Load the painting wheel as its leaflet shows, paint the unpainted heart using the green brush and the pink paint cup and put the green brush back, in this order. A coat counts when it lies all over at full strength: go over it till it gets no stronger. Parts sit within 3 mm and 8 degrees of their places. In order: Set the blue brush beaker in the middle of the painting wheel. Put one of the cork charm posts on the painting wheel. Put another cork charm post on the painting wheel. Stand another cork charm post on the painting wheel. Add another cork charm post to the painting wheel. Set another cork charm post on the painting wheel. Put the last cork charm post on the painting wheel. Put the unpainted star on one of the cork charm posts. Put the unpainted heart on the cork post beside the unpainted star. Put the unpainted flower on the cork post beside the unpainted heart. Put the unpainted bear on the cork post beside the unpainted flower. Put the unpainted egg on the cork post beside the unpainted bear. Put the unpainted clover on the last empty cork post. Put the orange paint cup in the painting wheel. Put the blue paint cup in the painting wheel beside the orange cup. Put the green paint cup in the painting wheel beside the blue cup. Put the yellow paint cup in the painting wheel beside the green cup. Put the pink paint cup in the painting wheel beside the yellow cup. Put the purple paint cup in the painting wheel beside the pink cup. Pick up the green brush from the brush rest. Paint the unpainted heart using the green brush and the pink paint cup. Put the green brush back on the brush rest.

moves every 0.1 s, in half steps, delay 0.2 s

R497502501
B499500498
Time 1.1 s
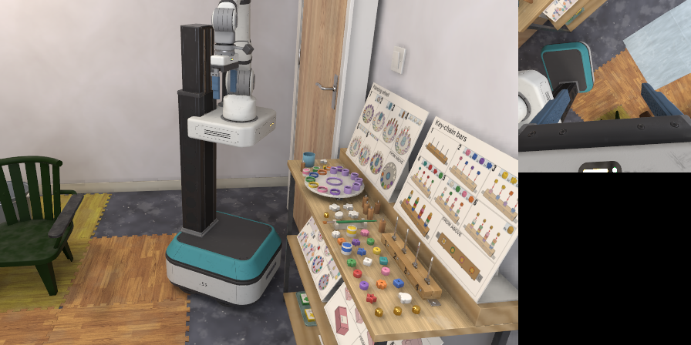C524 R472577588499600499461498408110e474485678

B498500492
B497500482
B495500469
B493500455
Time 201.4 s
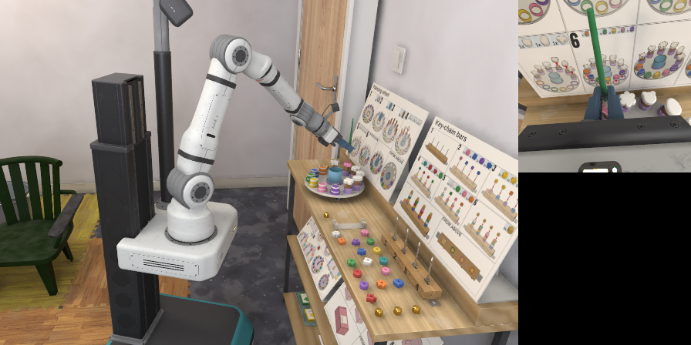C524 R588627602582557510513499401008e472538545

R482502478
R484504478
R494504480
R508504483
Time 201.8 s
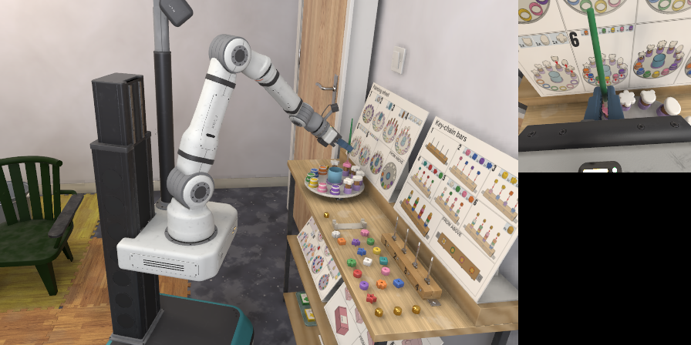C524 R587627600582556511513500401008e472538544

R516504481
R514504480
R502504492
R487502505
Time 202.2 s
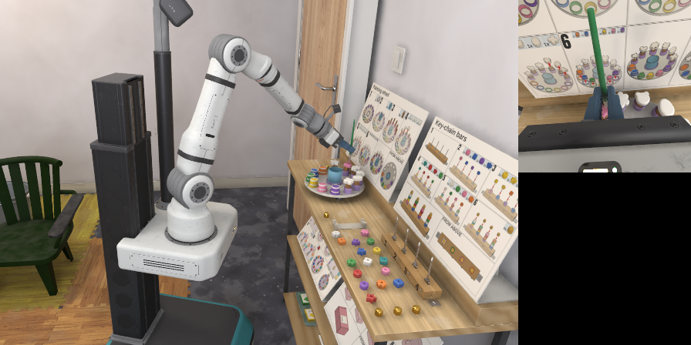C524 R589627597582556511513500401008e472538543

R479502512
R479504512
R482504507
R482504498
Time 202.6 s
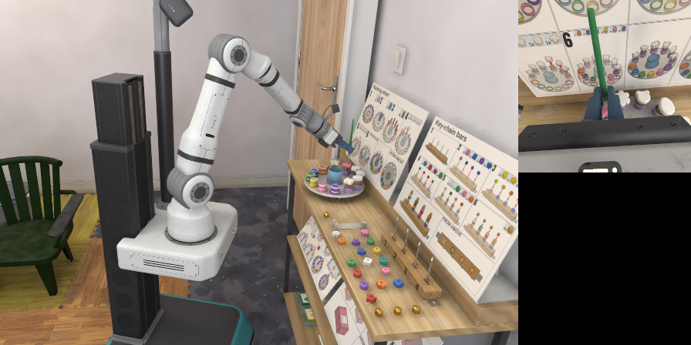C524 R587627599582556510513499401008e471538543

R480504496
R481504494
R491504496
R504504499
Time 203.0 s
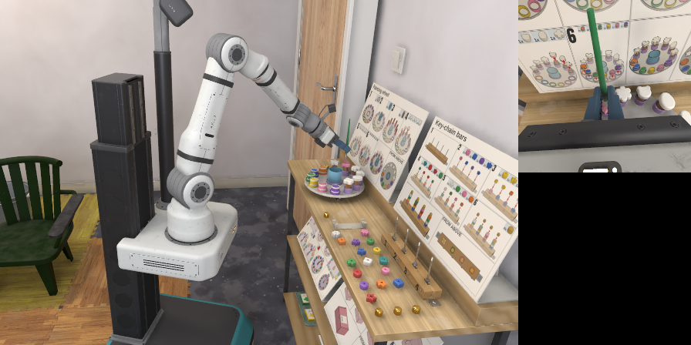C524 R584627599582556510513499401008e470537543

R512502500
R512502500
R511504494
R513504486
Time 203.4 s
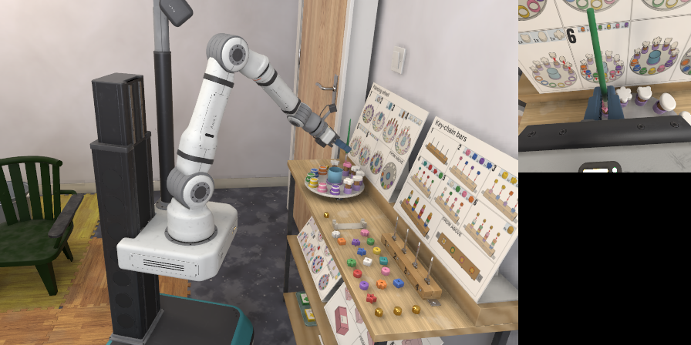C524 R585627599582557510513499401008e470537543

R516504481
R516504481
R501504494
R487502505
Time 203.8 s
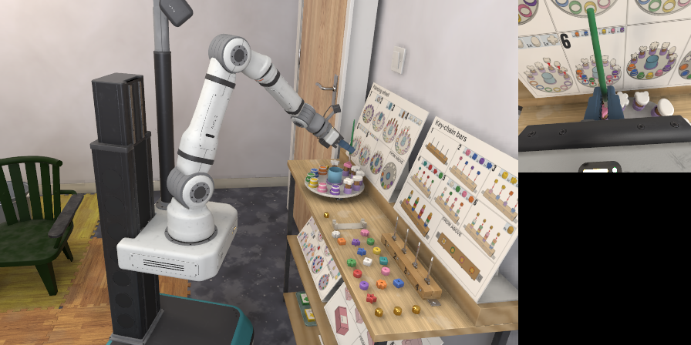C524 R589627597582557510513500401008e472538543

R477502512
R479504512
R492504511
R503504513
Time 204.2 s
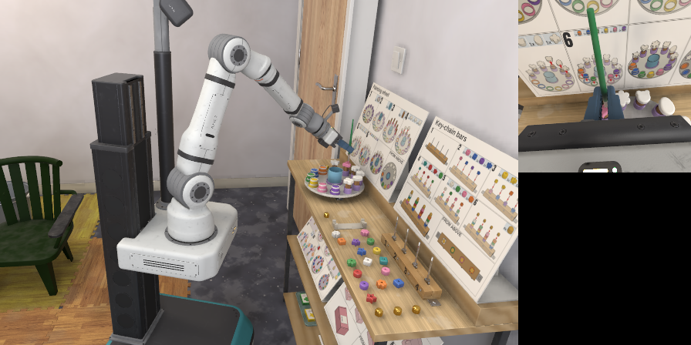C524 R587627599582556510513499401008e471538543

R509504516
R509504516
R501504504
R490504490
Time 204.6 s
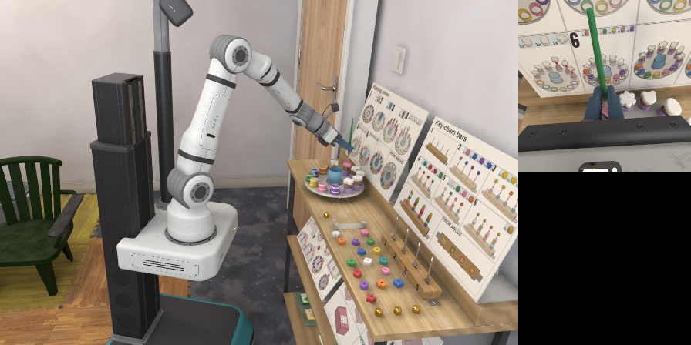C524 R588627602582556510513499401008e472538545

R484502478
R486502481
R491504486
hold
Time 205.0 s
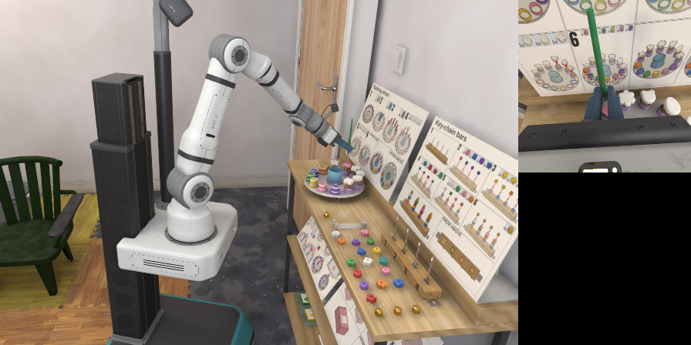C524 R587627600582556511513500401008e472538544

hold
hold
R491504496
R485504495
R481504494
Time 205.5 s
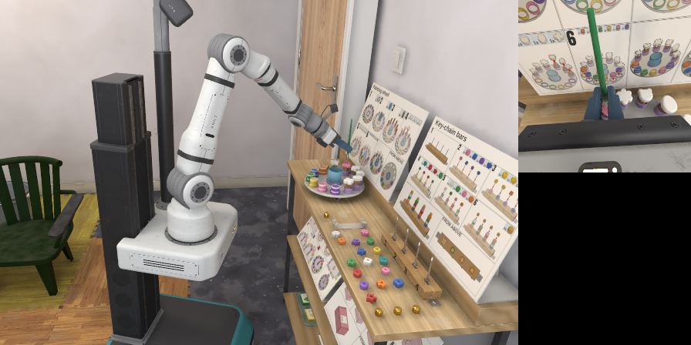C524 R586627599582556511513500401008e471538544

R481504494
R491504496
R504504499
R513502498
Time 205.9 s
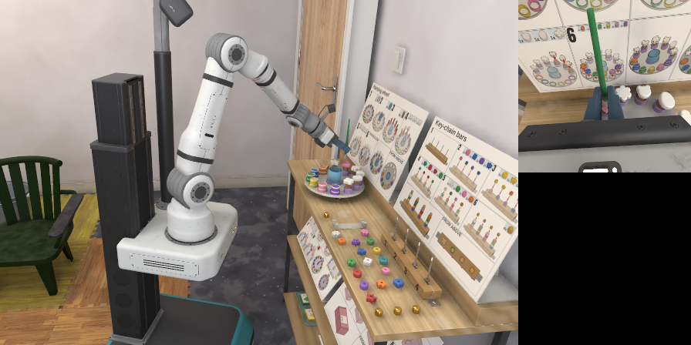C524 R584627599582556510513500401008e469537543

R513502498
R509504504
R510504512
R511504518
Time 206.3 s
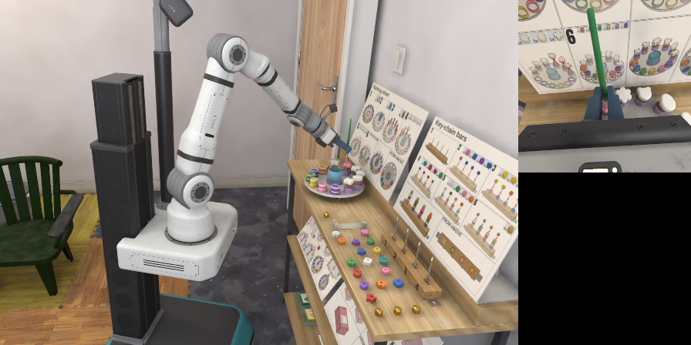C524 R586627599582557510513499401008e470538543

R511504518
R499504504
R490504488
R482502478
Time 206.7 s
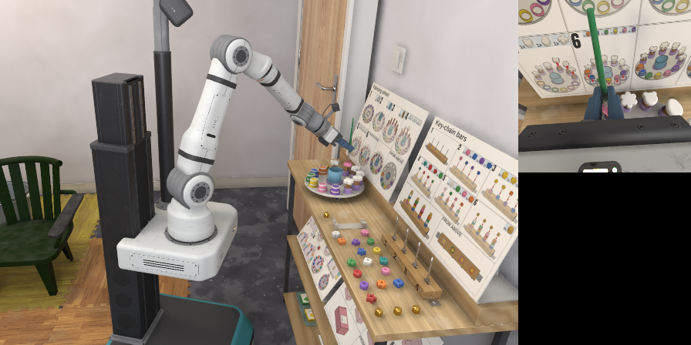C524 R588627602582557510513499401008e473539545

R484502478
R493504482
R506504483
R516504483
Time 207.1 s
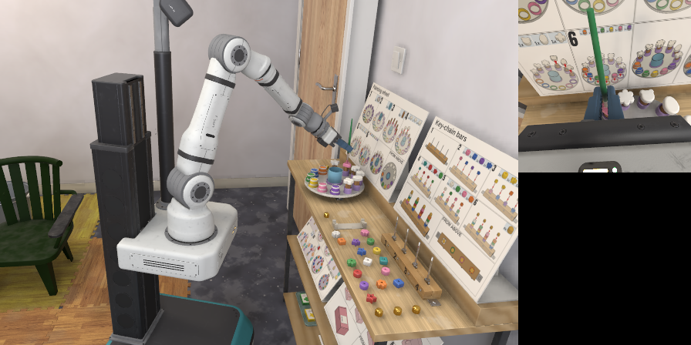C524 R586627600582556511513500401008e471538544

R516504481
R502504492
R485502505
R479502512
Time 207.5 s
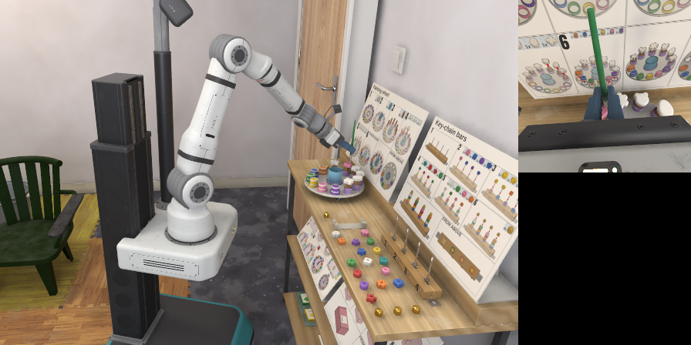C524 R589627597582557510513500401008e472538543

R481504512
R483504505
R482502498
R480504496
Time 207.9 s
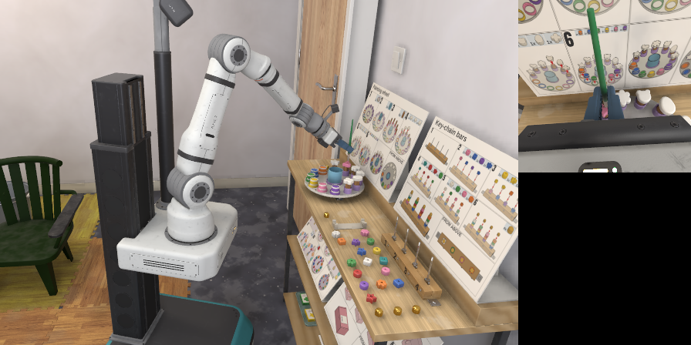C524 R587627599582556510513499401008e471538544

R480504496
R490504498
R504502499
R512502500
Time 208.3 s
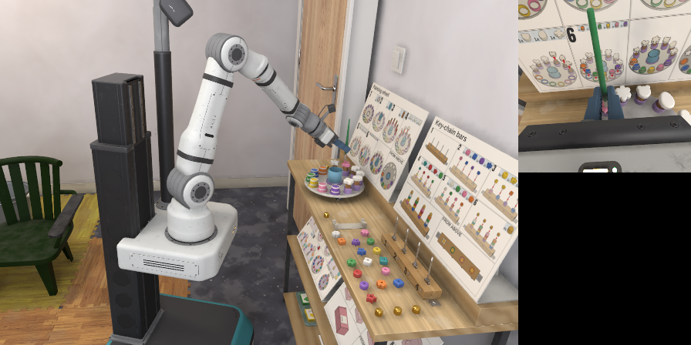C524 R584627599582556510513499401008e469537543

R513502498
R511504494
R513504486
R516504483
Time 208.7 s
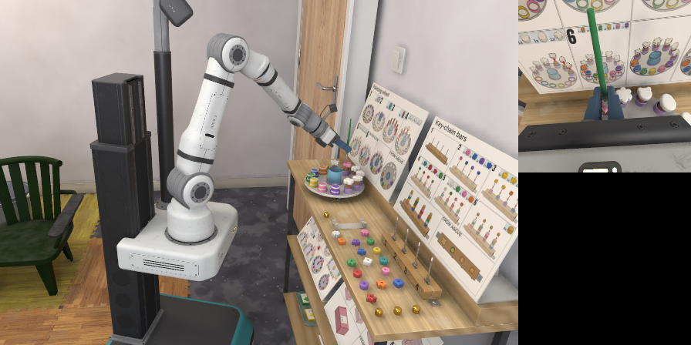C524 R586627599582557510513499401008e471538543

R516504483
R501504494
R487502503
R478502510
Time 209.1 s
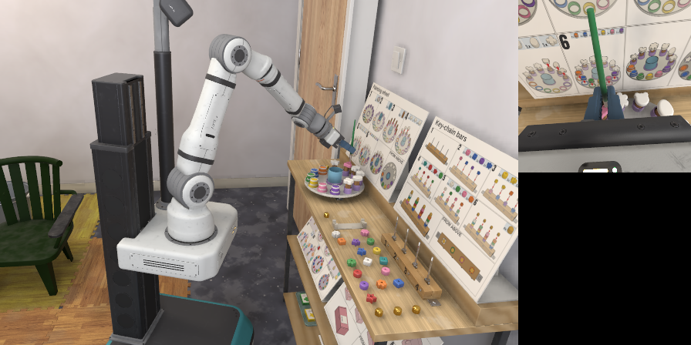C524 R589627597582557510513499401008e472538543

R479504512
R489504512
R503504513
R511504517
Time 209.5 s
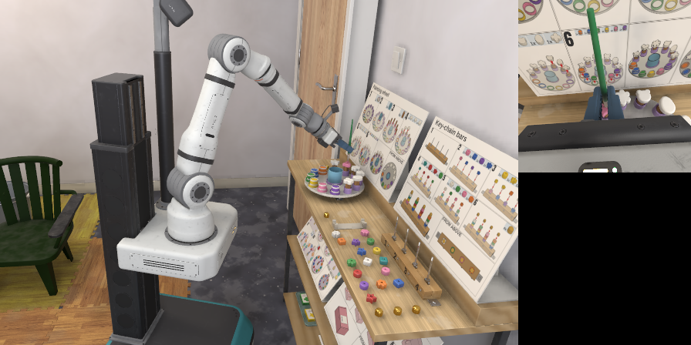C524 R587627599582556510513499401008e471538543

R509504516
R499504504
R490504490
R484502478
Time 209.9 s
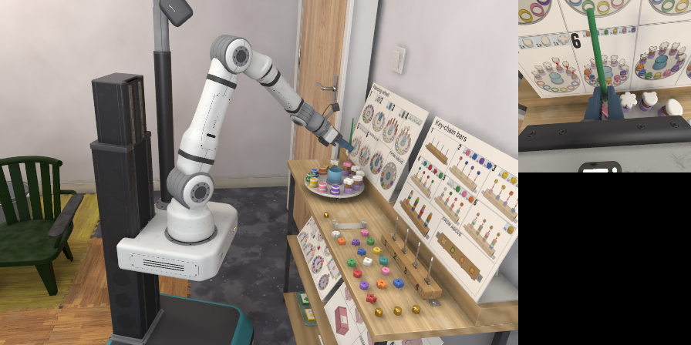C524 R588627602582556510513499401008e473539545

R486502481
R491504486
hold
hold
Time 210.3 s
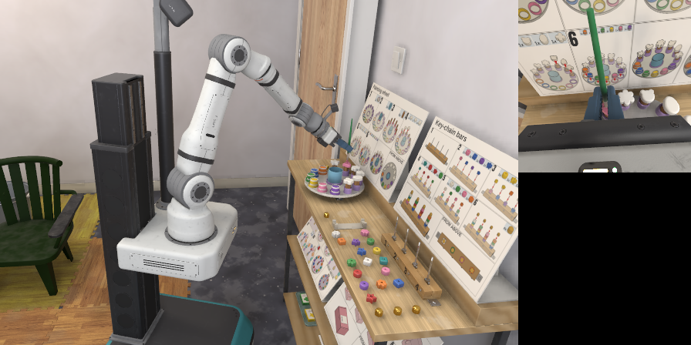C524 R587627600582556511513500401008e471538544

R497500495
R497496495
R496486497
R495476495500500502500
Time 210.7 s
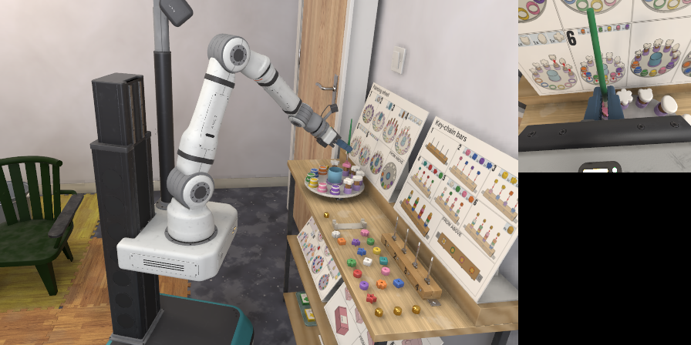C524 R586627599582556511513500401008e471538543

R491470482498500510500
R489472465498502518500
R486484450499502524500
R483494443498500530500
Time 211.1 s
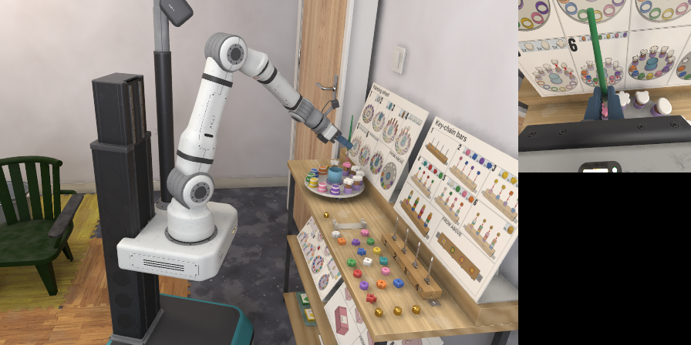C524 R586622598580559510513499401008e468537541

R484500440496498532500
R482502439495498534500
R478502420493500545500
R472502398492500560500
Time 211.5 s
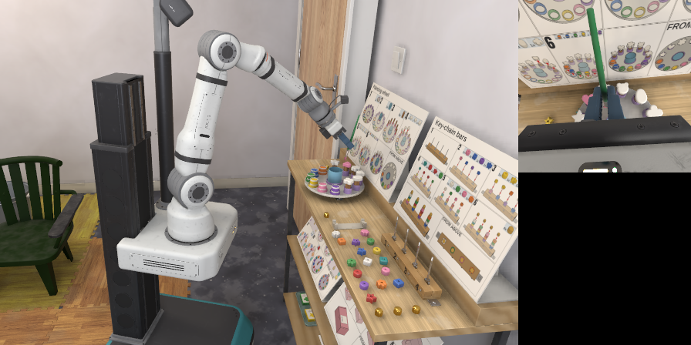C524 R584620587567573508512500401008e465535535

R467502383494500568500
R464506374493500572500
R465522372491500574500
R466550375491498572500
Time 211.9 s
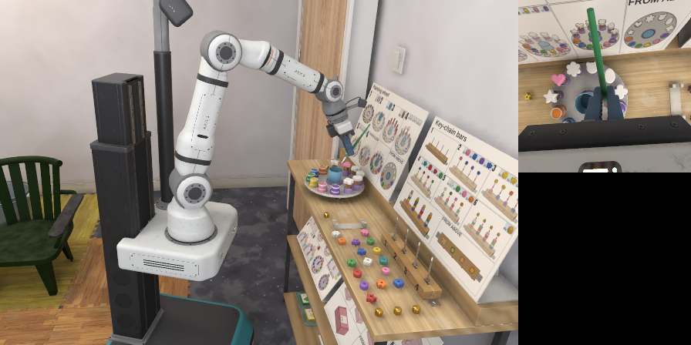C524 R580620568536593504512499401007e467535532

R469574381491500565500
R470584386491500562500
R471588392490500559500
R475590395490498559500
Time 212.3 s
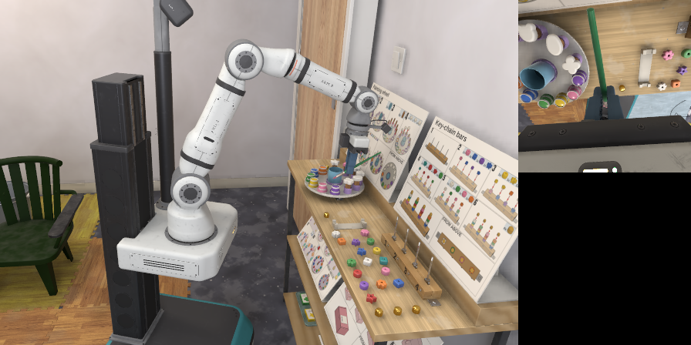C524 R574629543488599499513501401007e485541529

R477576412492500549500
R483558435495500536500
R487532463496500518500
R493514484
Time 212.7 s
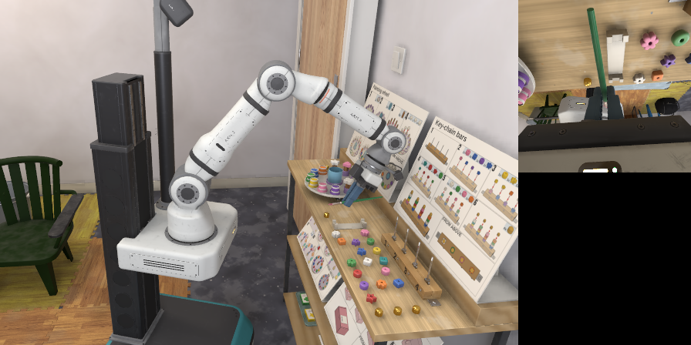C524 R569646523450587494513500401007e507553524

R497504495500500500500
hold
hold
hold
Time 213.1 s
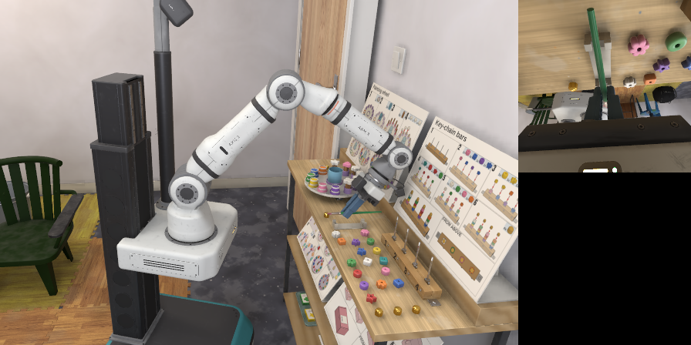C524 R568650518443582492513499401007e511557522

hold
R498498500
hold
hold
hold
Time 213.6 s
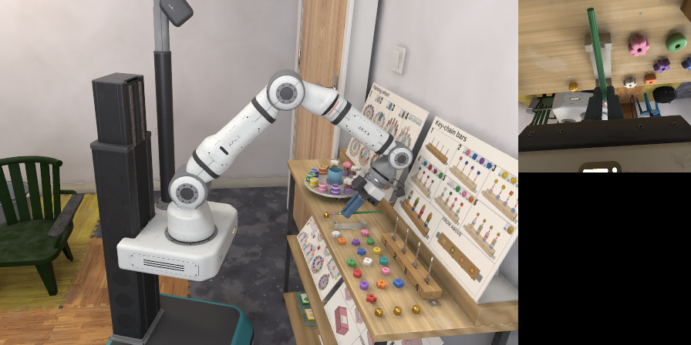C524 R568650518443582493512500401007e511557522

R488512498
R480522496
R480532496
R489534496
R495530497
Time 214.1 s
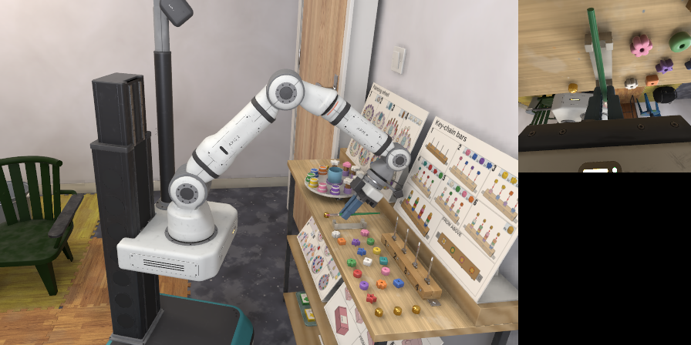C524 R566652518443582493513500401007e511557522

R496520497500498500500
hold
R496502499500500500500
hold
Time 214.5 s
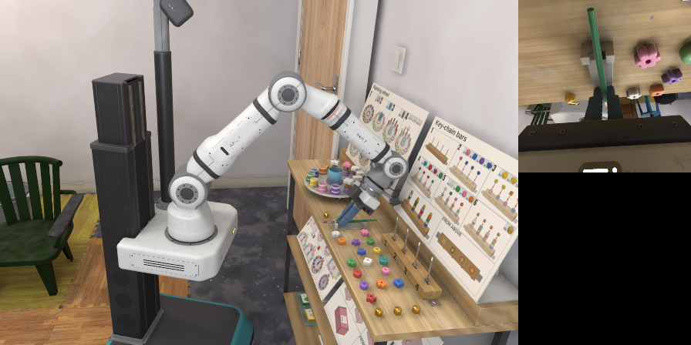C524 R565658518443582492513500401007e513558522

hold
R498502498500500500514
hold
hold
hold
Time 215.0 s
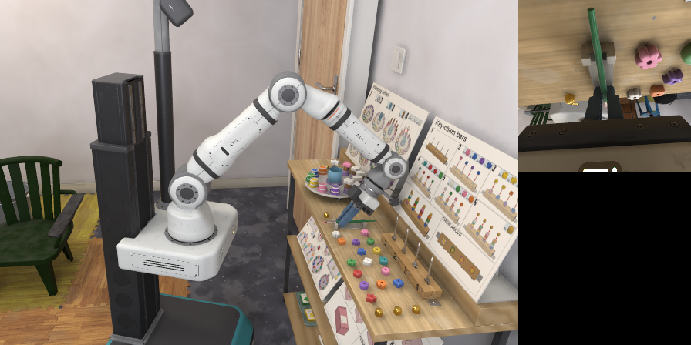C524 R565658518443582492513499401010e513558522

hold
R496496497
R496488497
R496476497
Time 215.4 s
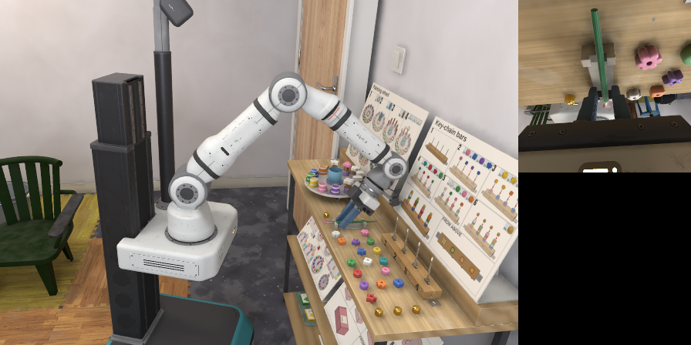C524 R565658518443582492513499401021e513558522

R496468499
R488468498
R475470495500500500509
R457460491
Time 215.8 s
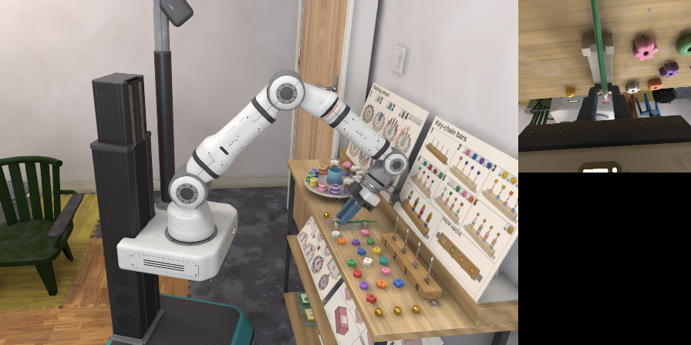C524 R565654518443582492513499401021e511557522

R443446490
R435436491
R437438489
R453452492
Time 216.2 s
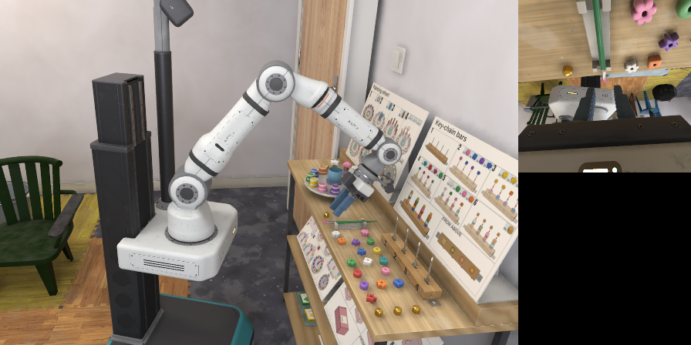C524 R558645517443582492513499401030e502550522

R471468494
R487486495
hold
hold
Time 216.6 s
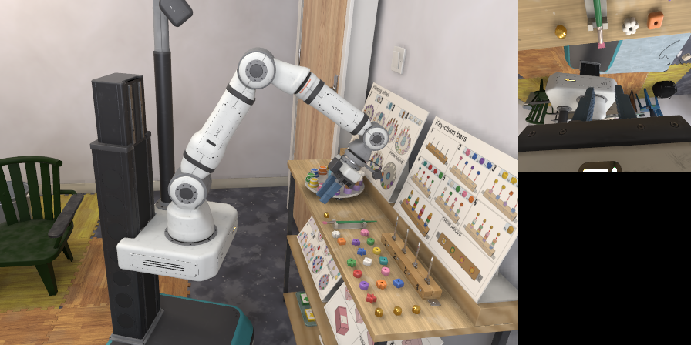C524 R548635516443582492513499401030e491543522

hold
hold
hold
hold
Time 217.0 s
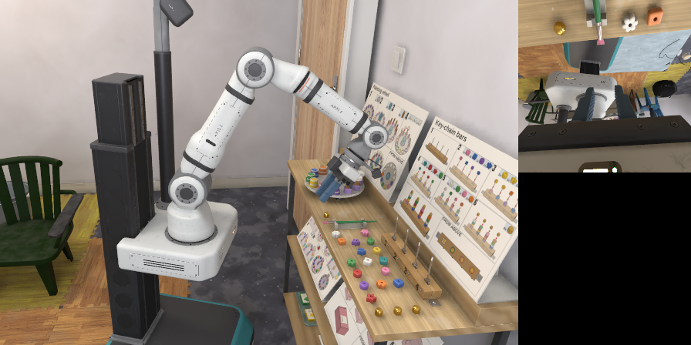C524 R548634516443582492513499401030e491543522

hold
hold
hold
hold
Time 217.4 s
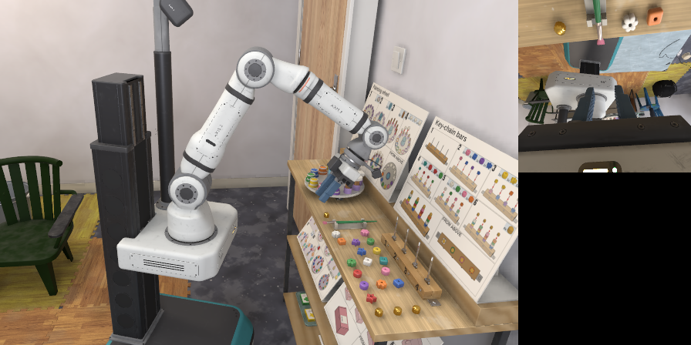C524 R548634516443582492513499401030e491543522

done
